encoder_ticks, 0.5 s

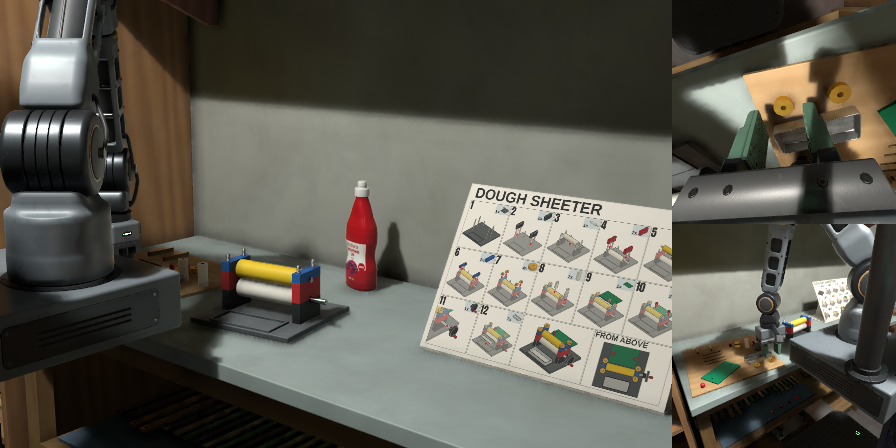R joints -42 30 137 -1 13 48, 284 200 52, 1 0 -100, 9 100 0, 39. Torso joints 450. Base. Camera -605 -1067 483, 74 64 -22, 66 -75 0
1571,2393,3604,2040,2192,2589,39,450,0,0,2048

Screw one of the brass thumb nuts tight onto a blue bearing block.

1571,2458,3588,2037,2145,2588,11,450,0,0,2048
